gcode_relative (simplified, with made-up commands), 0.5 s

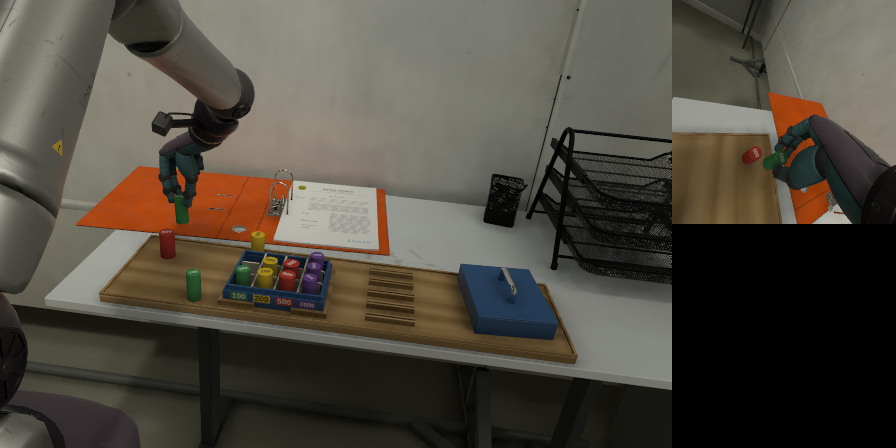R 700 -16 130, 1 0 -100, 68 73 0, 15, tips 14 31 125, 25 61 126, 6 61 125, -9 40 58, -21 40 53. Base. Camera -205 -222 538, 90 -7 -44, -4 -100 8

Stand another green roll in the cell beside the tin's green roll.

G91 G1 X-64.8 Y-89.8 Z-0.6 A0.3 B-0.4 C-7.0 S0.5
M100 (thumb) 1.4 0.7 -0.1
M100 (ring) -0.9 0.1 -0.4
